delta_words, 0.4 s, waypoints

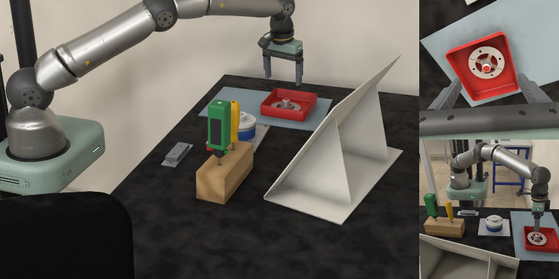R 219 600 1666, 9 99 11, -80 0 61, 95. Camera 1441, 0 44 90, 100 0 0

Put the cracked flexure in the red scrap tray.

R left 24 up 35 near 10 tipaway 0 open 15
